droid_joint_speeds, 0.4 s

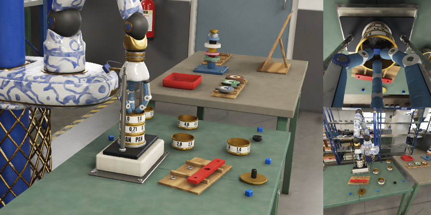R joints 29 22 4 132 -4 26 -81, 364 -140 922, 0 0 -100, 50 87 0, 14, tips 0 -15 147, 13 7 147, -13 7 146. Torso joints 590. Base. Camera 903 -1625 1384, -28 92 -28, 95 30 4

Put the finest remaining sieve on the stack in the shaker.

[0.01, -0.10, 0.01, -0.01, 0.02, 0.11, 0.00, 0.90, 0.000, 0.000, 0.000, 0.000, 0.000, 0.000, 0.000, 0.000, 0.000, 0.000, 0.000, 0.000, 0.000]
